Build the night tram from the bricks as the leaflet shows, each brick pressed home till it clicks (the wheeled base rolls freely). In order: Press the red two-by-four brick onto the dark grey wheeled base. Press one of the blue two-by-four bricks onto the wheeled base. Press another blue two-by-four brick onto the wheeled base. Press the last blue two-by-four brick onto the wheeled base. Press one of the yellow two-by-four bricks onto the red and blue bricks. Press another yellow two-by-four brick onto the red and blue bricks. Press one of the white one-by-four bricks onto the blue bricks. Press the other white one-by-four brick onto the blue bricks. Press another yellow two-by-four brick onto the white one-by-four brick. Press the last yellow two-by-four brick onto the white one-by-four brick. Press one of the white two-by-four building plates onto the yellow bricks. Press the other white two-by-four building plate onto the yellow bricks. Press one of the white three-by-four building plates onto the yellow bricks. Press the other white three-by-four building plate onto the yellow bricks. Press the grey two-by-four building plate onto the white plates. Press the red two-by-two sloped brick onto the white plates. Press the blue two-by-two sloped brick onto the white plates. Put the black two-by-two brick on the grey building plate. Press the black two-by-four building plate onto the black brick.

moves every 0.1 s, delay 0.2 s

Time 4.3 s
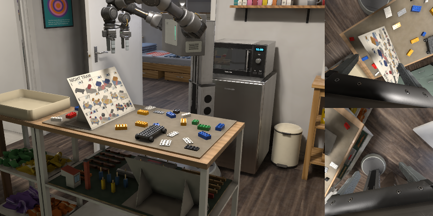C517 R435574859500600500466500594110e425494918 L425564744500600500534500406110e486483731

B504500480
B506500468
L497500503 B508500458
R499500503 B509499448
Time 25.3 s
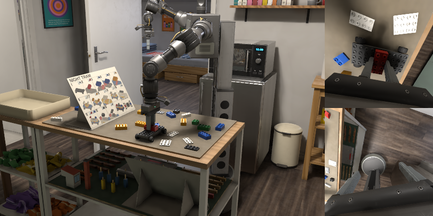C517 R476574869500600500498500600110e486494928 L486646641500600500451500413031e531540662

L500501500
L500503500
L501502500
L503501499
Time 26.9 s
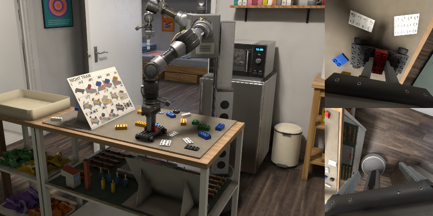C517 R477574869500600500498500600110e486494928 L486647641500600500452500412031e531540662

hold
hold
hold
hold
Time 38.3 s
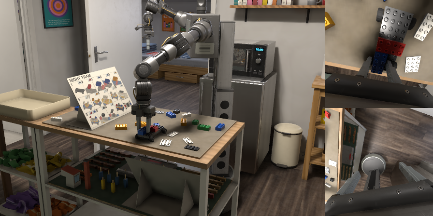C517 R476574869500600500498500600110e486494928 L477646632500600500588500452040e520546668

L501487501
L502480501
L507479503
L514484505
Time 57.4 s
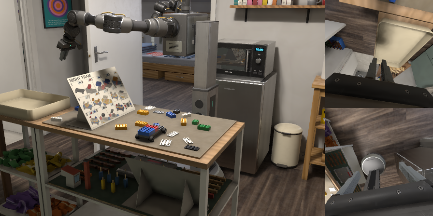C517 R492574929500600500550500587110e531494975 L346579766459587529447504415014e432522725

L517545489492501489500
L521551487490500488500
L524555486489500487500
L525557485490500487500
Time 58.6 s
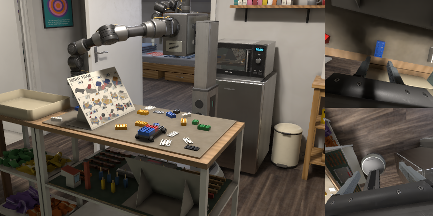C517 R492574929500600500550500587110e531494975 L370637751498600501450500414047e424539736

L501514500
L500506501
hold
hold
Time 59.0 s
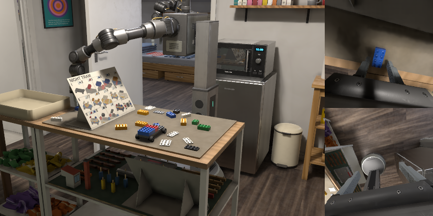C517 R492574929500600500550500587110e531494975 L372648749500600500451500413047e423546739

hold
hold
L500502500
L500506501
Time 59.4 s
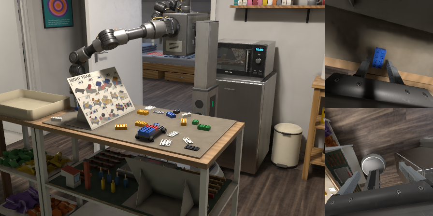C517 R492574929500600500550500587110e531494975 L372648749500600500451500413047e423545739

L500510501
L501512500
L500512500
L500509500
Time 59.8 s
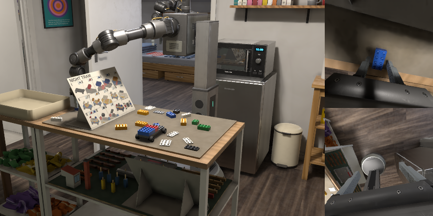C517 R492574929500600500550500587110e531494975 L372651750500600500451500413047e423547740

L500505500
hold
hold
L500500500500500500474
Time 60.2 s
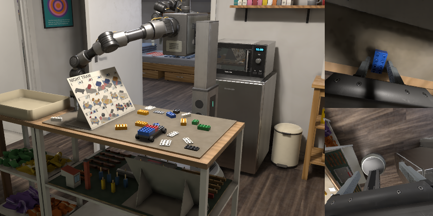C517 R492574929500600500550500587110e531494975 L372654750500600500451500413047e423549741

hold
hold
hold
hold
hold
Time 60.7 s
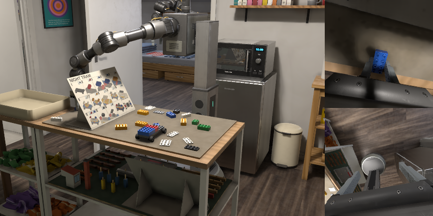C517 R492574929500600500550500587110e531494975 L372654750500600500451500413031e422549741

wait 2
L500495500
L501489501500501500500
L504481506500505500500
L508475513501511500500
L513468522502520500500e504476485
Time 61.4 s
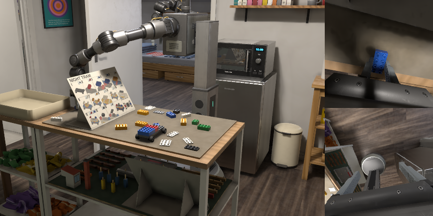C517 R492574929500600500550500587110e531494975 L372652750500600500450500413031e423548740

L518463530503528500500e506474484
L521459536504534501500e507474484
L524456541506537502500
L527456542508537504500
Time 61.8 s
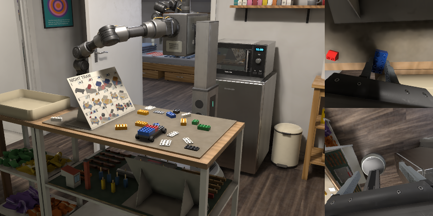C517 R492574929500600500550500587110e531495975 L378638759500600503426502432031e425539734

L528455542511536505500
L531454541513534506500
L532453540514531506500
L535452539514526506500
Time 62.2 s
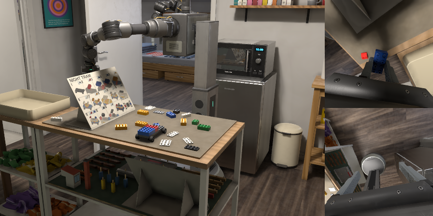C517 R492574929500600500550500587110e531495975 L389620776497599515403501477031e430532726

L536451536515523506500
L536452532514519505500
L534456528513516504500
L529464522510512503500
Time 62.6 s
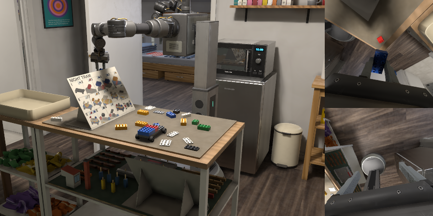C517 R492574929500600500550500587110e531495975 L403601791497594535401492512031e438529717

L523472517508509503500
L515480512506507502500
L509488508
L504494504502502500500
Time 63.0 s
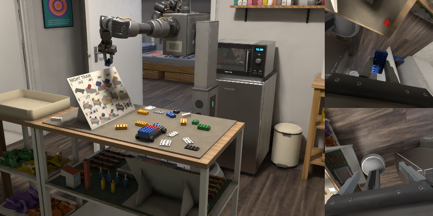C517 R492574929500600500550500587110e531495975 L415586799499588548405484527031e444528712

hold
hold
hold
B498500500
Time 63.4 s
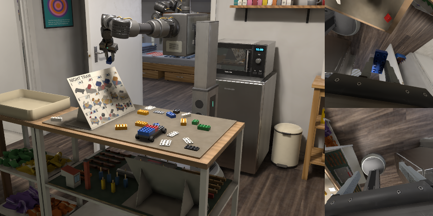C517 R492574929500600500550500587110e531495975 L416585800500587549406484528031e444528712

B490500500
B480500500
B469500499
L505498497 B460500498
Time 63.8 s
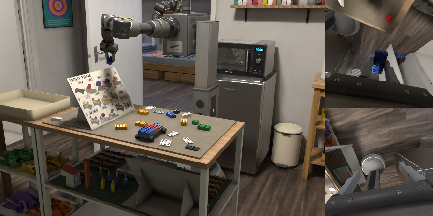C517 R493574928500600500550500587110e532495974 L417585799500587549405484528031e446528711

B451500498
B444500498
B438500499
B434500499
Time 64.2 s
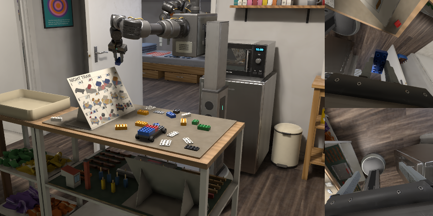C517 R510574919500600500550500587110e546495966 L434585789500587549405484528031e460528702

B432500500
B431500500
B433500500
B436500500
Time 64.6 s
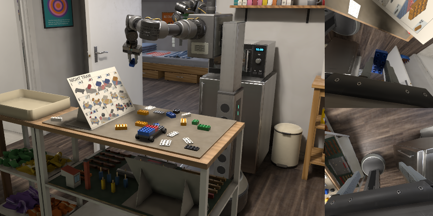C517 R535574904500600500550500587110e571495952 L459585775500587549405484528031e484528689

B441500500
B447500500
B455500500
B465500500
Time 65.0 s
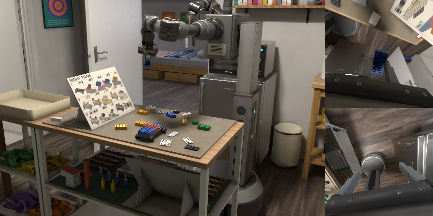C517 R559574891500600500550500587110e594495939 L482585762499587549406483528031e508528675

B475500500
B486500500
hold
hold
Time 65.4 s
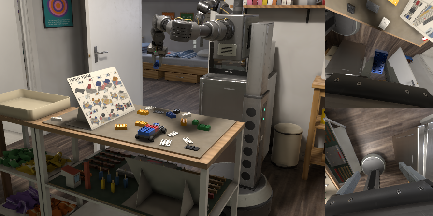C517 R571573884500600500550500586110e608495930 L494585755499587549406483528031e522528667

hold
hold
hold
hold
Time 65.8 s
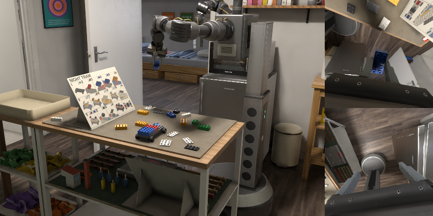C517 R570574884500600500550500586110e609495930 L494585755500587549406484528031e523528667

hold
hold
hold
hold
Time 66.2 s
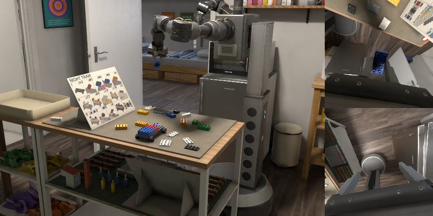C517 R571574884500600500550500587110e609495930 L494585755500587549405484528031e523528666

hold
L500502496
L499506492499499500500
L497512485498497501500
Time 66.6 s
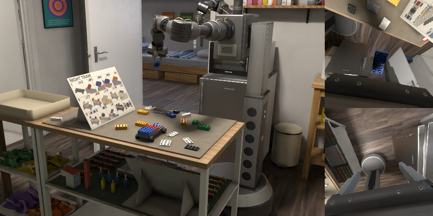C517 R571574884500600500550500587110e609495930 L494585755500587549406484528031e523528666

L496517477498496501500
L495523467497496502500
L495527459495495502500
L494531452493495503500
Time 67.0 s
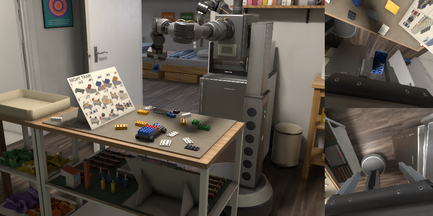C517 R570574884500600500550500587110e609495930 L492590748497588547405483525031e526530664

L493533448492495503500
L494534445490496503500
L495533443489497503500
L496531443489499503500e519507492
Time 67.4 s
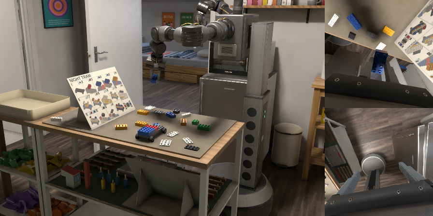C517 R571574884500600500550500587110e609495930 L490603728491592539404482520031e536533657

L497529441489501502500e517505492
L497526441488503501500e512503495
L499525438488504500500
L499523438488506499500
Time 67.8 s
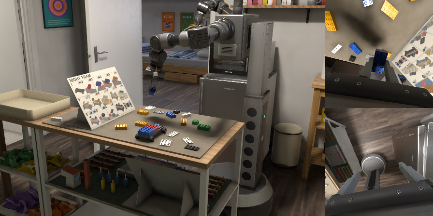C517 R571574884500600500550500587110e609495930 L488616705488596525404482523031e544535653

L501521438488507497500
L502519439489509496500
L503518439490510495500
L503518442492509495500
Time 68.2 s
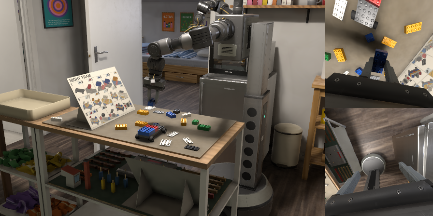C517 R571574884500600500550500587110e609495930 L488626677493599509407490535031e546534652

L503518450494508496500
L503520464497506497500
L502521477498504498500
L500518490
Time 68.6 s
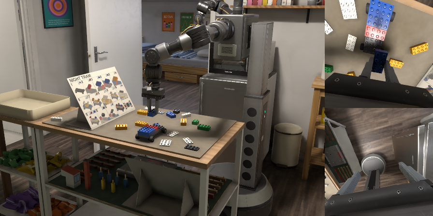C517 R571574884500600500550500587110e609495930 L489632657499600501411499545031e544534653

L500512498
L500506502
hold
hold
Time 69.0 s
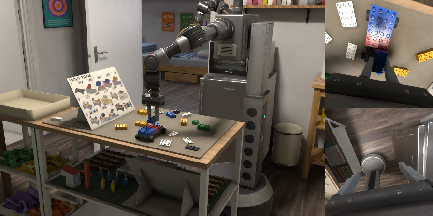C517 R570574884500600500550500587110e609495930 L489639654500600500412500548031e540535655

hold
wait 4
L500501501
L501503502
L501506502
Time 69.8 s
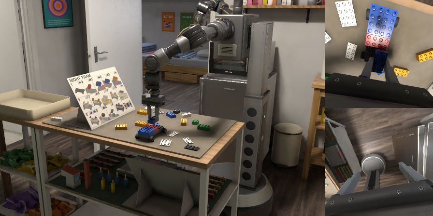C517 R571574884500600500550500587110e609495930 L489639654500600500412500548031e540535655

L501508501
L499510500
L498511499
L498509499
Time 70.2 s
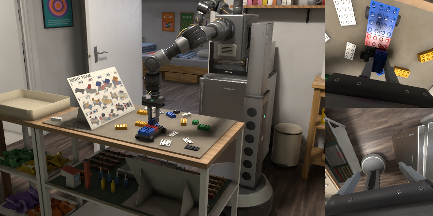C517 R571574884500600500550500587110e609495930 L489642654500600500412500548031e539535656

L500506499
L502503499
L504503499
L503503498
